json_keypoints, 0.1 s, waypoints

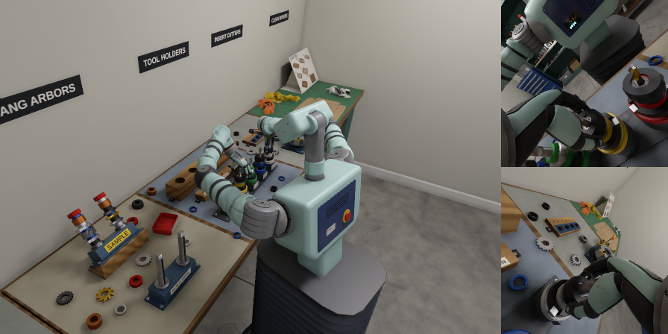R 554 -363 129, -1 0 -100, 37 -93 0, 44, tips 13 10 105, 20 66 105, 5 67 105. L 472 -73 130, 0 0 -100, 91 40 0, 44, tips 13 -11 105, 21 -67 106, 5 -67 106. Base. Camera -392 842 1002, 55 -63 -55, -72 -69 6
{"right": {"points": [554.8, -362.7, 249.0, 542.1, -333.1, 129.1, 565.4, -392.4, 129.0], "thumb": [13.1, 10.2, 104.5], "index": [20.4, 66.4, 105.1], "middle": [4.8, 66.6, 105.2]}, "left": {"points": [471.8, -73.1, 249.5, 500.8, -60.2, 129.5, 442.6, -85.9, 129.5], "thumb": [13.0, -10.7, 104.7], "index": [20.7, -66.8, 105.9], "middle": [5.4, -67.1, 105.6]}, "base": [0.0, 0.0, 0.000]}

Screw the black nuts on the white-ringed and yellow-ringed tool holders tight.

{"right": {"points": [554.2, -363.4, 250.8, 527.2, -340.1, 131.0, 580.4, -386.1, 130.7], "thumb": [12.1, 8.2, 104.5], "index": [20.6, 70.3, 105.2], "middle": [4.9, 70.5, 105.2]}, "left": {"points": [471.6, -73.8, 250.5, 492.4, -45.6, 130.5, 449.8, -101.0, 130.4], "thumb": [13.7, -7.4, 104.6], "index": [20.5, -71.2, 105.9], "middle": [5.4, -71.4, 105.6]}, "base": [0.5, -0.8, 0.001]}
